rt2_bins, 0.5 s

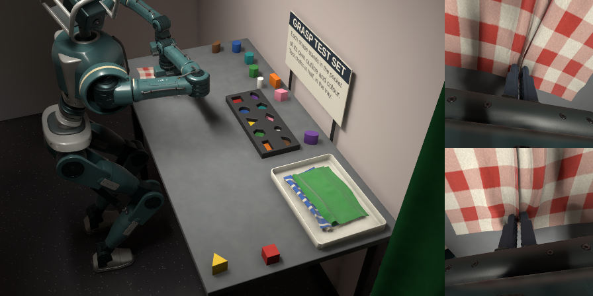R 327 27 14, 0 0 -100, 100 -3 0, 8. L 362 220 14, 0 0 -100, -100 1 0, 4. Base. Camera -94 -1715 1247, 27 71 -66, 94 -35 0

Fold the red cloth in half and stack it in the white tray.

0 133 128 159 128 130 128 244 124 128 159 128 128 128 240 128 128 128
